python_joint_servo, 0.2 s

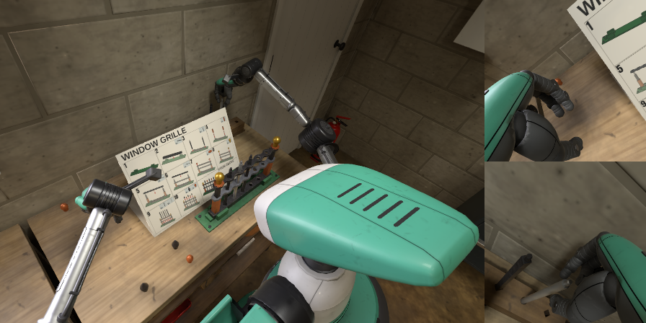R joints 109 39 -69 51 72 -74 9, 736 -339 212, 0 2 -100, 100 1 0, 12, tips 15 27 124, 15 66 126, 6 43 74, -10 40 66, -21 39 60. L joints 136 69 -100 118 82 -77 51, 524 235 214, 1 -1 -100, -100 1 -1, 35, tips 15 -22 124, 24 -72 125, 6 -72 125, -10 -40 66, -22 -39 59. Torso joints 156. Base. Camera 98 321 815, 41 -57 -71, -71 -69 15
right.servo_j([1.902, 0.681, -1.203, 0.882, 1.265, -1.293, 0.164])
right.gripper.move(0.012)
right.move_thumb(0.015, 0.027, 0.124)
right.move_index(0.015, 0.066, 0.126)
right.move_middle(0.006, 0.043, 0.074)
right.move_ring(-0.010, 0.040, 0.066)
right.move_little(-0.021, 0.039, 0.060)
left.servo_j([2.377, 1.199, -1.746, 2.064, 1.429, -1.346, 0.883])
left.gripper.move(0.035)
left.move_thumb(0.015, -0.022, 0.124)
left.move_index(0.024, -0.072, 0.125)
left.move_middle(0.006, -0.072, 0.125)
left.move_ring(-0.010, -0.040, 0.066)
left.move_little(-0.022, -0.039, 0.059)
torso.move(0.156)
base.move(0.000, 0.000, 0.000)

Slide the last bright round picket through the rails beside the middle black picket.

right.servo_j([1.902, 0.680, -1.203, 0.881, 1.265, -1.293, 0.163])
right.gripper.move(0.010)
right.move_thumb(0.015, 0.029, 0.124)
right.move_index(0.015, 0.063, 0.126)
right.move_middle(0.006, 0.043, 0.073)
left.move_thumb(0.016, -0.022, 0.124)
left.move_middle(0.005, -0.072, 0.125)
left.move_ring(-0.010, -0.040, 0.065)
left.move_little(-0.021, -0.039, 0.059)
